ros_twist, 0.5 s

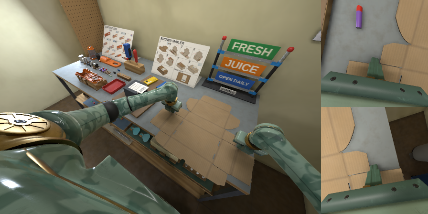R 555 -162 795, 30 -1 -95, -5 -100 0, 0. L 573 232 794, 28 -1 -96, -6 -100 0, 0. Base. Head 33 48. Camera 146 45 1339, 56 37 -74, 55 -84 0

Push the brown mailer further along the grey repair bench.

right_twist: {linear: {x: -0.101, y: -0.061, z: 0.000}, angular: {x: 0.01, y: 0.01, z: 0.06}}
right_gripper: {position: 0.000}
left_twist: {linear: {x: -0.123, y: -0.055, z: 0.000}, angular: {x: 0.00, y: -0.01, z: 0.06}}
left_gripper: {position: 0.001}
cmd_vel: {linear: {x: 0.000, y: 0.000}, angular: {z: -0.002}}
head: {pan: 0.00, tilt: 0.00}
